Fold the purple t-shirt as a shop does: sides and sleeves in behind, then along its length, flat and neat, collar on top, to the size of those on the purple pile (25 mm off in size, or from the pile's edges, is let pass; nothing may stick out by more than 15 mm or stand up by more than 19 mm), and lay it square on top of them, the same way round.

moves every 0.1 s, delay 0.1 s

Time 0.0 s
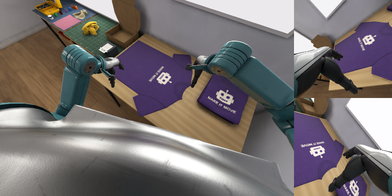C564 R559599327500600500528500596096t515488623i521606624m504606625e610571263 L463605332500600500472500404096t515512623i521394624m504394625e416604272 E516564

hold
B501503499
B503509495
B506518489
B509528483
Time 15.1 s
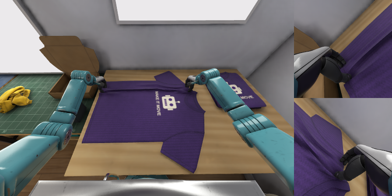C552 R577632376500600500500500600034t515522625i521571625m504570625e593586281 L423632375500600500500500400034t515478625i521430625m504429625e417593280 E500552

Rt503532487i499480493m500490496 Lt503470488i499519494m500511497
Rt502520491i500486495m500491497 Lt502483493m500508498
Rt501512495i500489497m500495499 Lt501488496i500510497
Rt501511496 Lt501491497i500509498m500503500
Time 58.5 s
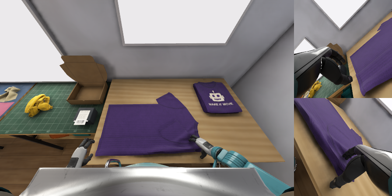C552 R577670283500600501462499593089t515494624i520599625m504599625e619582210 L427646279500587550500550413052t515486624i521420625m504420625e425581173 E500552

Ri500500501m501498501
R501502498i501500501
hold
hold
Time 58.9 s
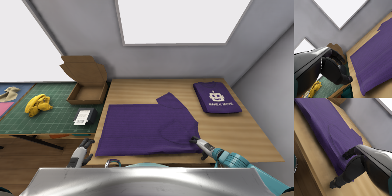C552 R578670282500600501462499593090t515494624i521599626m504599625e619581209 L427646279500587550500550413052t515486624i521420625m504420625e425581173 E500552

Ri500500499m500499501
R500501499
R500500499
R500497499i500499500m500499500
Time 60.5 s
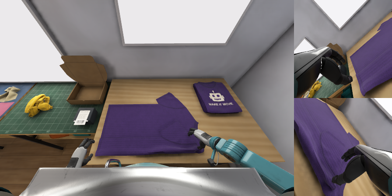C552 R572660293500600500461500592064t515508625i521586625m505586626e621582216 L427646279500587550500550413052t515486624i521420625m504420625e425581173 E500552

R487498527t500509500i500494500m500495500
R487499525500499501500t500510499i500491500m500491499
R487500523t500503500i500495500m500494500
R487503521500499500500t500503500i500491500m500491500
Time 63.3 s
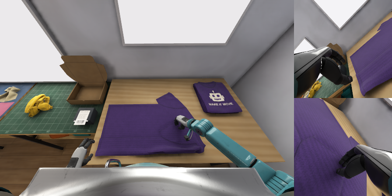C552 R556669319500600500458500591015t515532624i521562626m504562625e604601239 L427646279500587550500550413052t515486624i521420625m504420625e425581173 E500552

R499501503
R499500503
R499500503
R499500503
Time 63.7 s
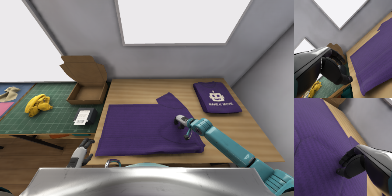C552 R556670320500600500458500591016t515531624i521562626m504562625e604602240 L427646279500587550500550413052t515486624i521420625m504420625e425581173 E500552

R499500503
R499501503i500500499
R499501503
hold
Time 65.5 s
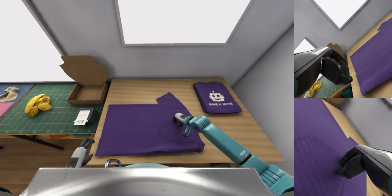C552 R555669324500600500458500591016t515531624i521562626m504562625e602602243 L427646279500587550500550413052t515486624i521420625m504420625e425581173 E500552

hold
R499500501
R499500503
R499500504
R499500504
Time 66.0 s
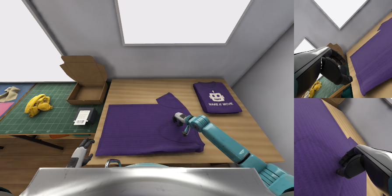C552 R555669325500600500458500591016t515531624i521562626m504562625e602602243 L427646279500587550500550413052t515486624i521420625m504420625e425581173 E500552

R498500504
R498500504
R499500504
R499500504
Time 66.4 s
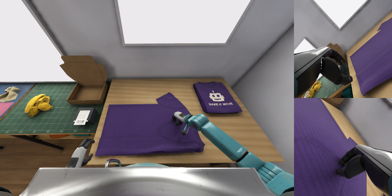C552 R554669327500600500458500591016t515531624i521562626m504562625e601603245 L427646279500587550500550413052t515486624i521420625m504420625e425581173 E500552

R499500504
R499500503
R499500504
R499500504
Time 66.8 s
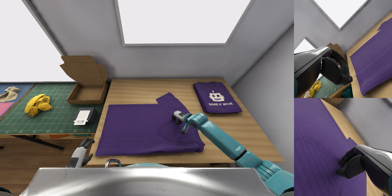C552 R554670328500600500458500591016t515531624i521561626m504562625e600603246 L427646279500587550500550413052t515486624i521420625m504420625e425581173 E500552

hold
hold
hold
R499498500
R499496500t500498500i500503500m500503500
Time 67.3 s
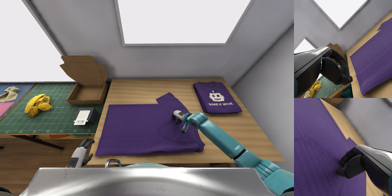C552 R553669329500600500458500591016t515531624i521561626m504562625e600603247 L427646279500587550500550413052t515486624i521420625m504420625e425581173 E500552

R500497500
R501499499t500498500i500503500
Rt500496500i500504500m500503500
R500500499499499500500t500497500i500502500
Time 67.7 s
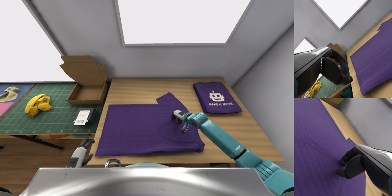C552 R553668329500600500458500591021t515529624i521565626m504565625e600603247 L427646279500587550500550413052t515486624i521420625m504420625e425581173 E500552

Rt500495500i500505500m500505500
R500500499t500498500i500502500m500502500
Rt500494500i500506500m500505500
R500500499t500498500i500502500m500502500
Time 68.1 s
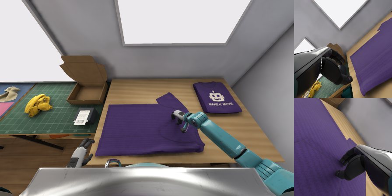C552 R553668328500600499457501590029t515525624i521569626m504569625e600603247 L427646279500587550500550413052t515486624i521420625m504420625e425581173 E500552

R500500499500501499500t500494500i500506500m500506500
Rt500498500i500502500m500502500
R500500499499500500500t501493500i500506500m500506500
R500500499
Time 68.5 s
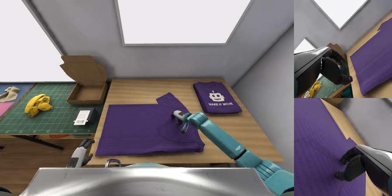C552 R553668328501600499458501591039t515520624i521574626m504574625e600603247 L427646279500587550500550413052t515486624i521420625m504420625e425581173 E500552

R500501500
R500503500
R500503500
R500503500
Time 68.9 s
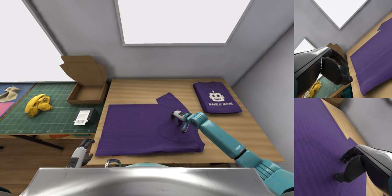C552 R553669328500600498457502590047t515515624i521578626m504578625e600603247 L427646279500587550500550413052t515486624i521420625m504420625e425581173 E500552

hold
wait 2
Rt500504500i500498500m500499500
R500500499t500509499i500494499m500498499
Rt500514498i500491498m500496499
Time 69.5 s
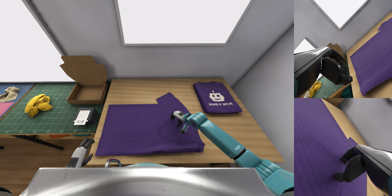C552 R553670328500600498457502590045t516517624i521577626m504578625e600603247 L427646279500587550500550413052t515486624i521420625m504420625e425581173 E500552

Ri500493499m500496500
Rt500507499i500495500m500496500
Rm500497500
Rm500497500
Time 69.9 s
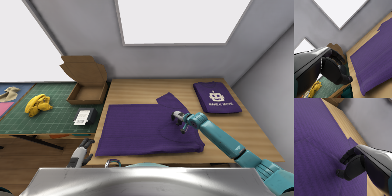C552 R553670328500600498457502590026t516529623i521568625m504573625e600603247 L427646279500587550500550413052t515486624i521420625m504420625e425581173 E500552

Rt500499501
R500500499t500500501i500499500m500498500
Rt500501500i500498500m500498500
Rt500501500i500499500
Rt500499500
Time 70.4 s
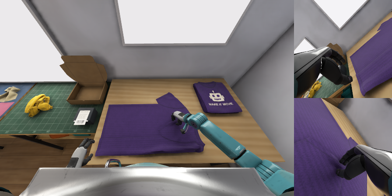C552 R553670327500600498457502590023t516530623i521566625m504569625e600603246 L427646279500587550500550413052t515486624i521420625m504420625e425581173 E500552

Rt500503500i500498500m500498500
hold
R501500499t501511497i500493498m500495499
Rt502519494i499487496m500492498
Rt502524490i499484494m501490497
Rt502517493i499488496
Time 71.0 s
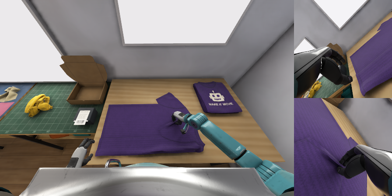C552 R554670327500600498457502590007t516540621i521559623m504564624e600603246 L427646279500587550500550413052t515486624i521420625m504420625e425581173 E500552

Rt502518491i500486495m500493498
R500500499t502517492i500487495
Rt503522489i500483493m500492498
Rt502521490i499484494
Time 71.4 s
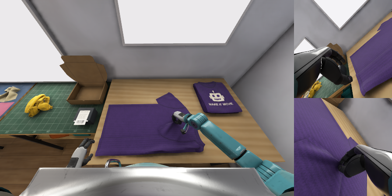C552 R553670327500600498457502590000t516543620i521557623m504559623e600603246 L427646279500587550500550413052t515486624i521420625m504420625e425581173 E500552

R501500500t503523488i498482492m501492497
Rt502524488i497481492m500491496
Rt503521490i500483493m500492497
R500500499t505524488i503480492m500492497
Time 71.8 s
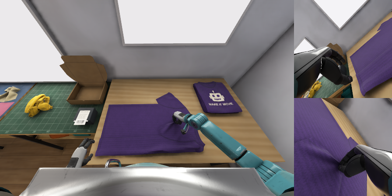C552 R554670327500600498457502590000t514543621i517557623m504557623e600603246 L427646279500587550500550413052t515486624i521420625m504420625e425581173 E500552

Rt505528485i503478490m501490496
Ri498478490
Rt503529484m501489495
Rt505530483i499476489
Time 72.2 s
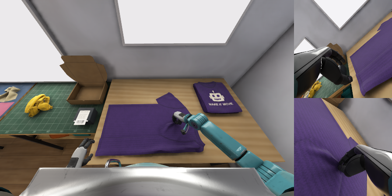C552 R554670327500600498457502590000t516543621i520557624m504557624e600603246 L427646279500587550500550413052t515486624i521420625m504420625e425581173 E500552

Rt505531483m501489495
Ri499476488
R501501499t504532482i498476488m500488495
Ri498475487m500488494
R500500500
Rt504532481
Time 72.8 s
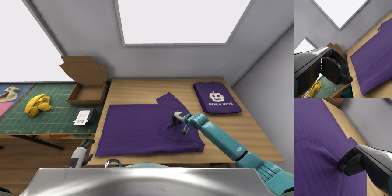C552 R554670326500600498457502590000t516543622i522556625m504555624e601603246 L427646279500587550500550413052t515486624i521420625m504420625e425581173 E500552

hold
hold
R500498500
R500496501
R500495501
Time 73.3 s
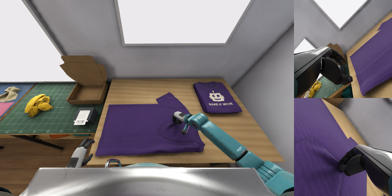C552 R554669326500600498457502590000t516543622i521556625m504554624e601603246 L427646279500587550500550413052t515486624i521420625m504420625e425581173 E500552

R500494501
R500494501
R500494502
R500496503
